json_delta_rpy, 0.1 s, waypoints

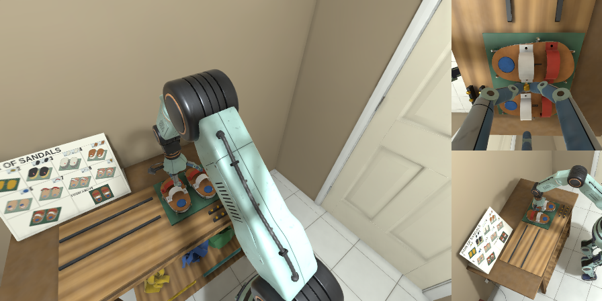R 490 -150 124, -2 0 -100, 65 -76 -1, 72, tips 0 -15 146, 13 6 147, -88 51 135. Base. Camera 23 143 737, 46 -61 -65, -80 -60 0

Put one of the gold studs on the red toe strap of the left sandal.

{"arm": {"position": {"x": 60.7, "y": 34.4, "z": -21.2}, "rotation": {"roll": 0.5, "pitch": -0.6, "yaw": 0.9}, "grip": 0.49, "thumb": {"thumb_x": 0.0, "thumb_y": 1.5, "thumb_z": 0.0}, "index": {"index_x": -1.6, "index_y": -2.4, "index_z": -0.6}, "middle": {"middle_x": -0.2, "middle_y": 0.2, "middle_z": -0.2}}, "base": {"forward": 0.0, "left": 0.3, "turn_left": 0.0}}
